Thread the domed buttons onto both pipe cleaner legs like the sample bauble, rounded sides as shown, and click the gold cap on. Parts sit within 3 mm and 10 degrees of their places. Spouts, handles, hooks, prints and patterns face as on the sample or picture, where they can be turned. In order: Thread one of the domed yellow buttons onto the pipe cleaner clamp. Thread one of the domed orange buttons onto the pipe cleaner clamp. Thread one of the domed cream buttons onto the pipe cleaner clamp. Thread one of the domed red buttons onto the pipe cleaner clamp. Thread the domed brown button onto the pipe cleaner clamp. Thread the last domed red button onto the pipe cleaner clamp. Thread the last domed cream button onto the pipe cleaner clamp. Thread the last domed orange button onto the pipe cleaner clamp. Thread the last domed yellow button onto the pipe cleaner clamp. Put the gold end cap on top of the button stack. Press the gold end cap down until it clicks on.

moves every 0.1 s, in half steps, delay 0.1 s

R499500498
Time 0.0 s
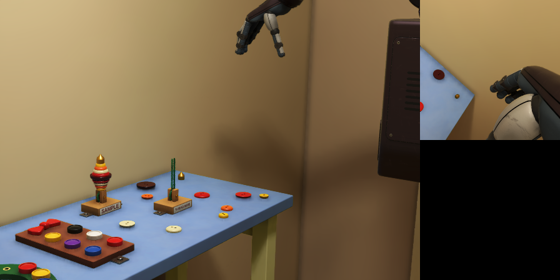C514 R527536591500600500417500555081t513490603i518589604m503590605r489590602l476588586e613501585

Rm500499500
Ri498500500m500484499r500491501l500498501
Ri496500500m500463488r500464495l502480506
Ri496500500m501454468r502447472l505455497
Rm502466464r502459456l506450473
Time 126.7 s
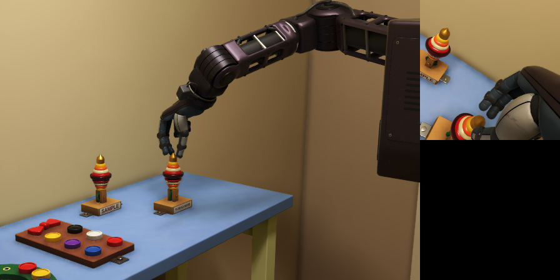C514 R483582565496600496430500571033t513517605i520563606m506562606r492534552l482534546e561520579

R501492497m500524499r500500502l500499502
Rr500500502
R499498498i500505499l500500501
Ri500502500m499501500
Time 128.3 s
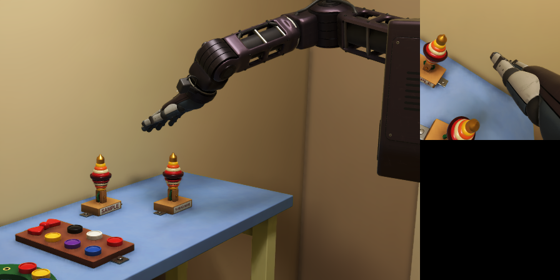C514 R483581565495600498430498571026t548587562i522621581m504629586r485621582l467603572e561520579

R487526499522502519500
R487532499525502520500e479524489
R487534499526500522500
R487534499526500522500
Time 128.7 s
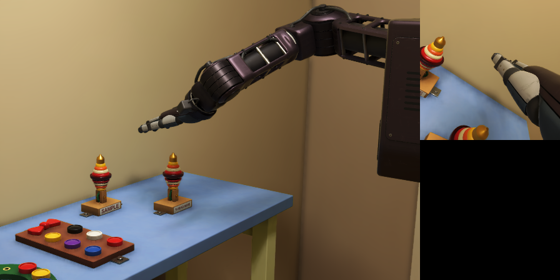C514 R480586566483598513432479570025t547587562i522621581m504629586r485621582l467603572e558524578

R487532501525502520500
R492530501521502516500
R494526502516500513500
R498520501509500507500
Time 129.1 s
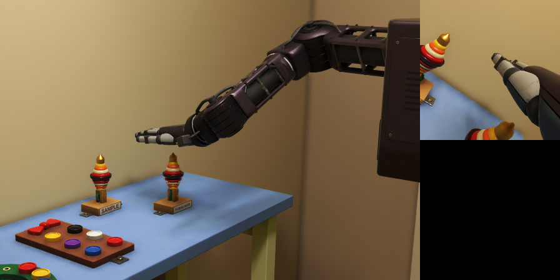C514 R477593567470591530437458565025t547587562i522621581m504629586r485621582l467603572e554532576

R500514500
R502506499
R501502497
hold
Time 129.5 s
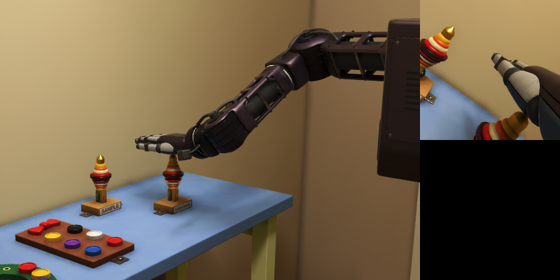C514 R476596568467588533438453563025t547587562i522621581m504629586r485621582l467603572e553535575

hold
R501504497e497500497
R501512497e497504497
R499514498e497506497
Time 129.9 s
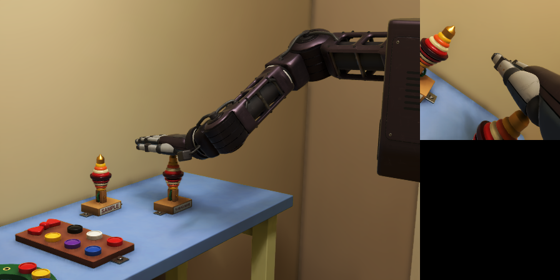C514 R477597568467588533438453563025t547587562i522621581m504629586r485621582l467603572e553536575

R499512498
R501508497
R501508497
R501504497
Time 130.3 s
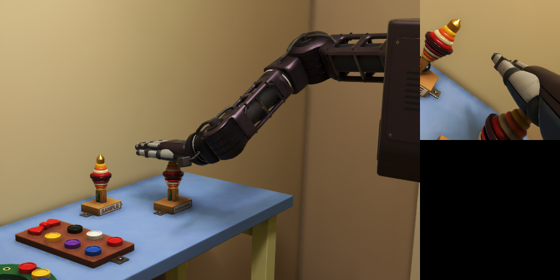C514 R477600568467588533438453563025t547587562i522621581m504629586r485621582l467603572e552537574

hold
hold
hold
hold
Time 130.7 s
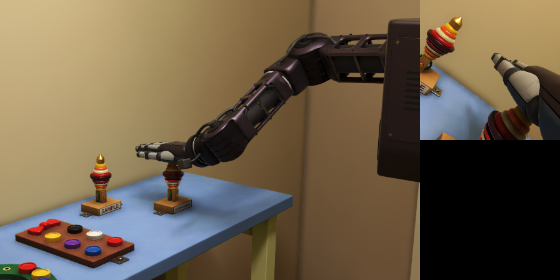C514 R477600568467588533438453563025t547587562i522621581m504629586r485621582l467603572e552538574

hold
hold
hold
R499504498
R499508498
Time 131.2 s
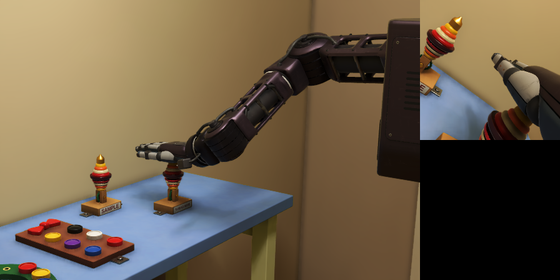C514 R477600568467588533438453563025t547587562i522621581m504629586r485621582l467603572e552538574

R500510496
R500510496
R501510497
R501510497
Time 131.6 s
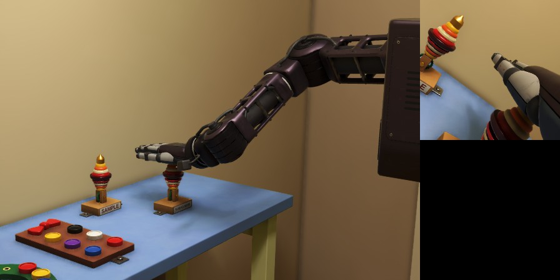C514 R477601568467588533438453563025t547587562i522621581m504629586r485621582l467603572e552538574

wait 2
R501514497
R501518497
R501522497
R501528497
R501530497
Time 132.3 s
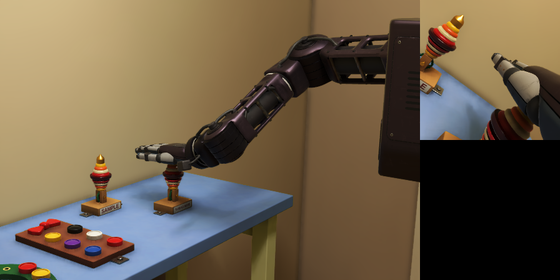C514 R476601568467588533438453563025t547587562i522621581m504629586r485621582l467603572e552539574

R502534499
R502536499
R502538499
hold
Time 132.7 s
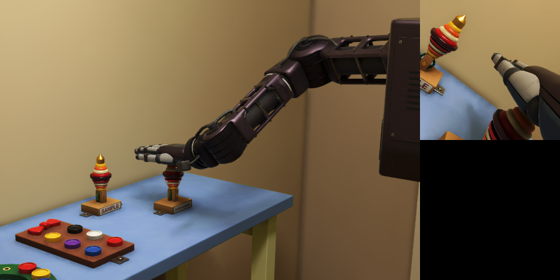C514 R476601567468589533438454563025t547587562i522621581m504629586r485621582l467603572e552539574

hold
hold
R505534502501500504500
hold
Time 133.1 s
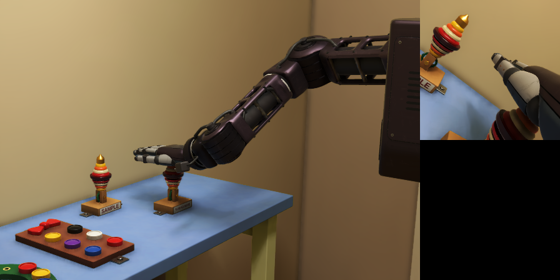C514 R476602567469589533437454563025t547587562i522621581m504629586r485621582l467603572e551539573

R505536502
R503540503
R503544503
R503546503e498524494
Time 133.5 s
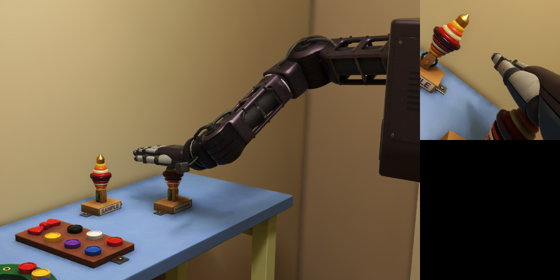C514 R476602567469589534437454563025t547587562i522621581m504629586r485621582l467603572e551540573

hold
R504548500
hold
hold
R505538502
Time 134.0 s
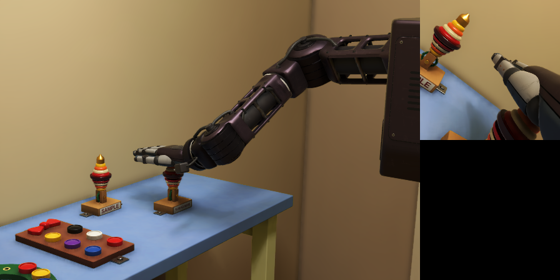C514 R476602567469589534437454563025t547587562i522621581m504629586r485621582l467603572e551539573

R505526502
R505512502
R505498502
R505484502
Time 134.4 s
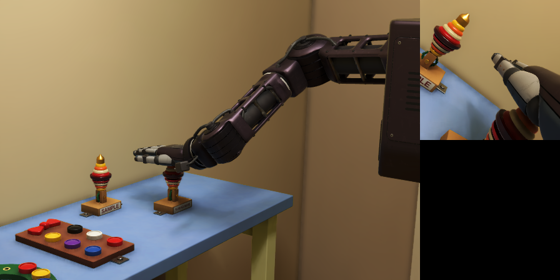C514 R476602567470589533436455563025t547587562i522621581m504629586r485621582l467603572e551538574

R504474500e504482505
R502468499
R499472496
R500484496
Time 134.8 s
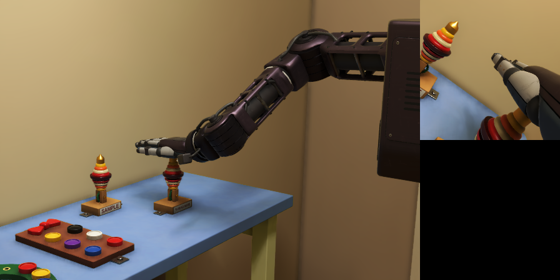C514 R477597568468589533438454563025t547587562i522621581m504629586r485621582l467603572e552535574

R501492497
hold
hold
R501492497497500499500
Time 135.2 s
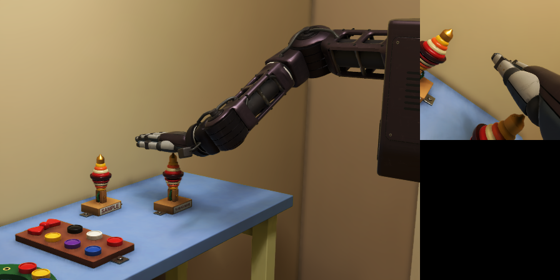C514 R477595568467588533438453563025t547587562i522621581m504629586r485621582l467603572e553534575

R503482497494500496500
R505470496488500490500
R509464495481500484500
R513462495477498479500
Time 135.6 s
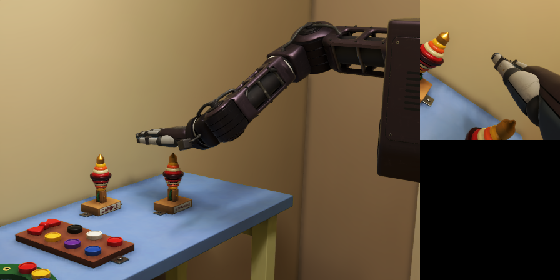C514 R477592567470591529436459565025t547587562i522621581m504629586r485621582l467603572e554531576

R515462494474498478500e521456511
R515466494474498478500e517456506
R513470495474500478500e517466506
R513476495476500481500
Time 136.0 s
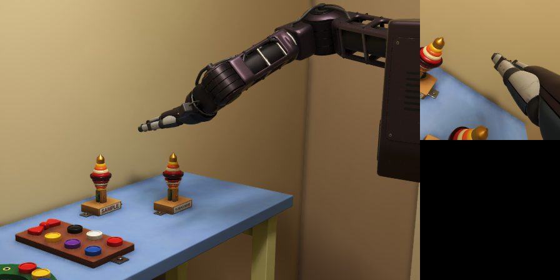C514 R481584566485598511431482570025t547587562i522621581m504629586r485621582l467603572e558522578

R511482496479500484500
R507490497488500490500
hold
hold
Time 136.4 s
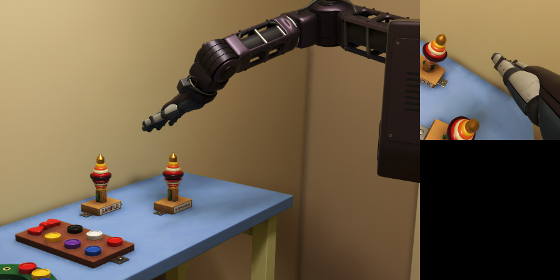C514 R483581565496600496430500571025t547587562i522621581m504629586r485621582l467603572e561519579

hold
Rt503498501i500498502
Rt516484510i499492509m500494505r501493507l500499501
Rt518460525i499485514m501485512r502460519l501485511
Rt499437537i498474519m501472517r505425504l509449512
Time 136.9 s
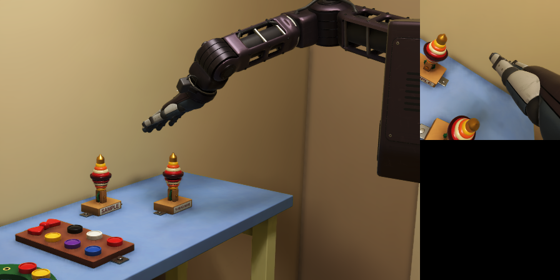C514 R483581565496600496430500571029t557579568i522616587m504625590r485616587l467602573e561519579

Rt463425532i499480513m501471513r506427470l515434487
Rt451441517i499485508m501478507r504457458l511452468
Rt466465502m501488502l509483469
Rt486484497l504498488
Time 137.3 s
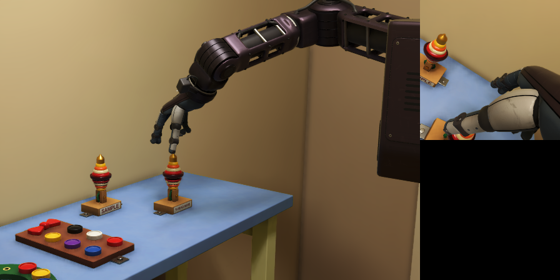C514 R483581565496600496430500571076t531505606i520593603m505594605r491535568l479534566e561519579

Rt492494498r500500495l502500495
Rt495514500i500488501m500488500l501500497
R501502497t496516501
R501506497t499513500i500488500m500489500
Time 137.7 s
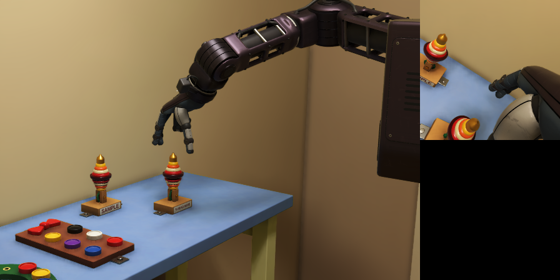C514 R483581565496600496430500571071t513499605i520582606m506583605r492534556l482533551e561519579

R499508498t500512500i500488500m500488500
R499510498t500514500i500487500m500488500
R501510497t500507500i500488500m500488500
R501512497t500504500i500495500
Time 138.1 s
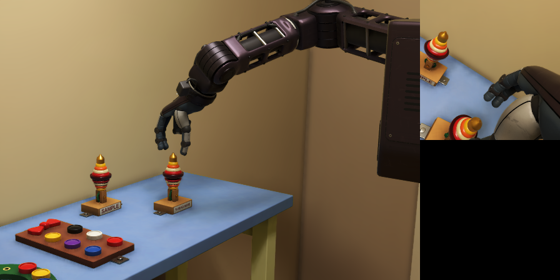C514 R483583565496600496430500571040t513515605i520566605m505568605r492534556l482533550e560521579

R501512497t500503500i500495500m500495500
R499514498m500496500
R499514498t500503499m500497499
R499514498t501515496i499492498m500492497r500500498l500500498
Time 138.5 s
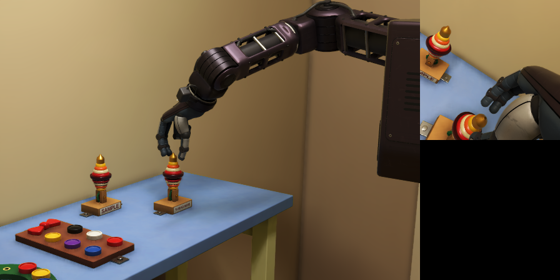C514 R483586565496600496430500571030t513518605i520560605m505561605r492534556l482533550e560522579

R501512497t500505499i500497499m500497499r500500499l500500499
R501512497t501510498i499494499m500495499r500500498l500500498
R501512497t499492502i500504501m500504502r500500501l500500501
R499512498t499491502
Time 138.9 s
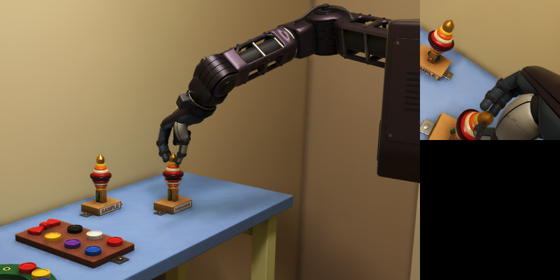C514 R483588565496600496430500571016t513527603i520555604m505556604r492534554l482533549e560524579

R500514500t499490502
R499510498t500496500
R501506497t501500500
R501504497t500501500
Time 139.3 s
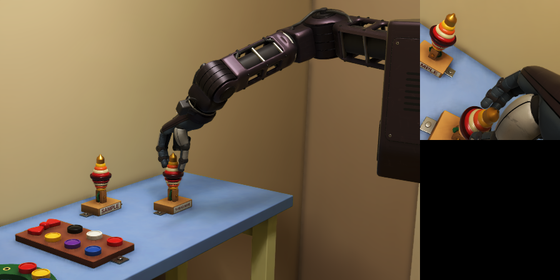C514 R483591565496600496430500571029t512518605i520559605m505559605r492534555l482533550e559525579

Rt500501500
hold
hold
R501502497
R499506498e497496497
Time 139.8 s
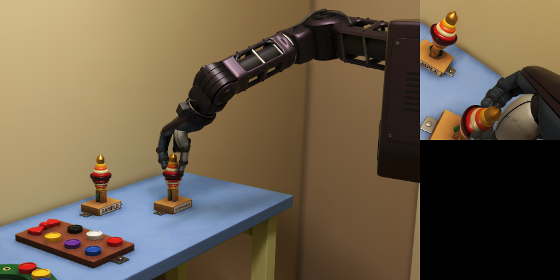C514 R483592565496600496430500571028t513519604i520559605m505560605r492534555l482533550e559526579

R499510498
R499510496
R501516497t500501500
R501520497
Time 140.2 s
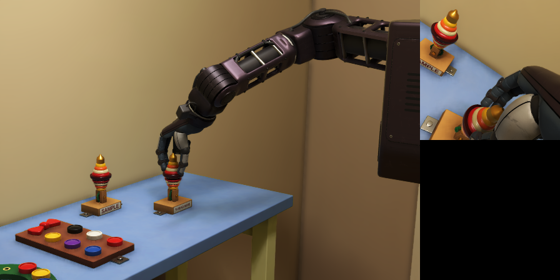C514 R483593565496600497430499571028t512519604i520559605m505559605r492534555l482533550e559526579

R501524497
R501528497t501504500i500499500m500499500
R501532497t501508499i500497500m500497500r500500498l501500499
R501534497l501500498
